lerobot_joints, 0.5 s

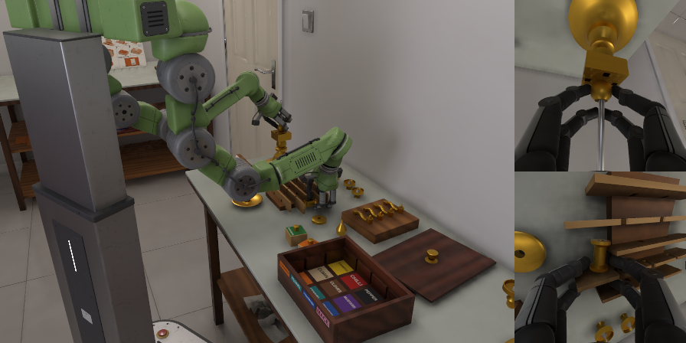R joints 27 -1 33 73 69 -129 -34, 508 -312 802, 20 32 -93, 48 79 37, 27, tips 18 -21 146, 18 22 147, -18 21 147, -18 -22 146. L joints -22 23 25 67 19 -87 -55, 720 -24 951, 66 -14 -74, 20 98 0, 25, tips 18 21 146, 18 -19 147, -18 -7 142, -18 5 141. Torso joints 694. Base. Camera -603 -954 1495, 71 57 -42, 62 -79 -2
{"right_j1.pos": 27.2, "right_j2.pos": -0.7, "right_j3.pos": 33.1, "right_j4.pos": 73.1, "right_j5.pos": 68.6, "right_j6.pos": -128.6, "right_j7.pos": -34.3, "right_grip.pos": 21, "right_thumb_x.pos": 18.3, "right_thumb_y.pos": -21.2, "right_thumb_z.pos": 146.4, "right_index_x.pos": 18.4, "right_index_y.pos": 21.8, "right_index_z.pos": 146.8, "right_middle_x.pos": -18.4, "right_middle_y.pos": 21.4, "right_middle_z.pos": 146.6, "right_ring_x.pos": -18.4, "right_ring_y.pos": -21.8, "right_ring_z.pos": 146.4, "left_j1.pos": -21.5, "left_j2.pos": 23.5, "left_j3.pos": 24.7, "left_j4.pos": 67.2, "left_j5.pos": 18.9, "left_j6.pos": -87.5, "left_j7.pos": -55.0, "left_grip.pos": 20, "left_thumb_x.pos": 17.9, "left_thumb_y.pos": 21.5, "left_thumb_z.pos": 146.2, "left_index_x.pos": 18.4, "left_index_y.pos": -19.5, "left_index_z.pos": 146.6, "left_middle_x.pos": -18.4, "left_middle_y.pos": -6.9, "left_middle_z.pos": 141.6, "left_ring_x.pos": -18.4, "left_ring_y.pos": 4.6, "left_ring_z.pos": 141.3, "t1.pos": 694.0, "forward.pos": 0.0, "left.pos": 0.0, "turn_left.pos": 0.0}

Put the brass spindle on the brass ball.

{"right_j1.pos": 27.3, "right_j2.pos": -0.6, "right_j3.pos": 33.0, "right_j4.pos": 73.0, "right_j5.pos": 68.6, "right_j6.pos": -128.5, "right_j7.pos": -34.4, "right_grip.pos": 2, "right_thumb_x.pos": 18.5, "right_thumb_y.pos": -11.8, "right_thumb_z.pos": 144.6, "right_index_x.pos": 18.4, "right_index_y.pos": 10.3, "right_index_z.pos": 144.1, "right_middle_x.pos": -18.4, "right_middle_y.pos": 10.1, "right_middle_z.pos": 144.2, "right_ring_x.pos": -18.4, "right_ring_y.pos": -10.6, "right_ring_z.pos": 143.9, "left_j1.pos": -21.6, "left_j2.pos": 23.5, "left_j3.pos": 24.7, "left_j4.pos": 67.2, "left_j5.pos": 18.9, "left_j6.pos": -87.6, "left_j7.pos": -54.9, "left_grip.pos": 25, "left_thumb_x.pos": 17.8, "left_thumb_y.pos": 25.6, "left_thumb_z.pos": 146.8, "left_index_x.pos": 18.4, "left_index_y.pos": -23.4, "left_index_z.pos": 147.0, "left_middle_x.pos": -18.4, "left_middle_y.pos": -9.7, "left_middle_z.pos": 142.2, "left_ring_x.pos": -18.4, "left_ring_y.pos": 8.4, "left_ring_z.pos": 141.8, "t1.pos": 694.0, "forward.pos": 0.1, "left.pos": 0.2, "turn_left.pos": 0.0}
